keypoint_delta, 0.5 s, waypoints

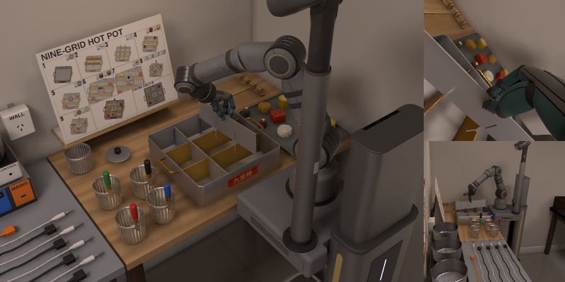R 9 954 1319, 16 99 -6, 81 -9 58, 0, tips 14 33 104, 21 42 105, 5 43 105. Base. Camera 1109, -2 62 78, 100 3 0

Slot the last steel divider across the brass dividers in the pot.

R498510501501501500501501500t503514494i498493497m500494496 B501501500
